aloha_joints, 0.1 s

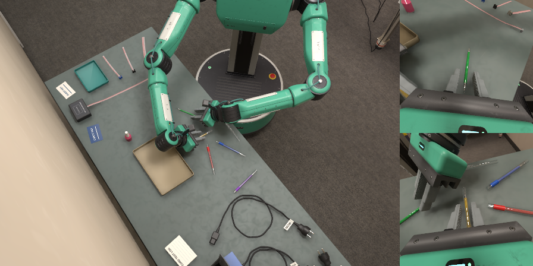R joints 73 20 -67 43 -67 106 -105, 688 -138 15, -51 56 -65, 74 67 0, 22. L joints 78 11 -89 77 -62 50 -55, 589 -177 23, -20 -75 -64, -97 25 0, 30. Torso joints 533. Camera 1372 -21 1472, -43 -8 -90, -17 99 0
[1.358, 0.196, -1.556, 1.344, -1.088, 0.864, -0.958, 0.27, 1.266, 0.341, -1.161, 0.759, -1.164, 1.852, -1.830, 0.20, 0.533]

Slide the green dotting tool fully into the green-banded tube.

[1.350, 0.190, -1.560, 1.340, -1.094, 0.856, -0.960, 0.27, 1.266, 0.341, -1.161, 0.759, -1.164, 1.851, -1.830, 0.20, 0.533]
